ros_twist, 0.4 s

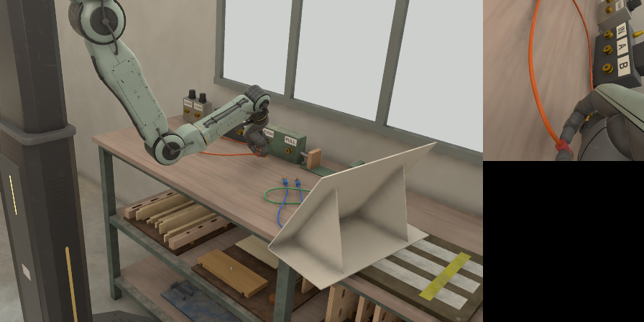R 654 -76 32, 25 -34 -91, 40 89 -22, 1, tips 21 42 128, 26 70 131, 8 54 76, -14 51 67. Base. Camera -524 -1090 694, 66 63 -40, 70 -71 5

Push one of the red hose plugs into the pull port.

twist: {linear: {x: 0.007, y: -0.076, z: 0.045}, angular: {x: 0.17, y: -0.14, z: 0.63}}
gripper: {position: 0.000}
thumb: {thumb_x: 0.004, thumb_y: -0.001, thumb_z: 0.001}
index: {index_x: 0.002, index_y: 0.000, index_z: 0.001}
middle: {middle_x: 0.000, middle_y: 0.000, middle_z: 0.000}
ring: {ring_x: 0.000, ring_y: 0.003, ring_z: -0.001}
cmd_vel: {linear: {x: 0.000, y: 0.000}, angular: {z: 0.000}}
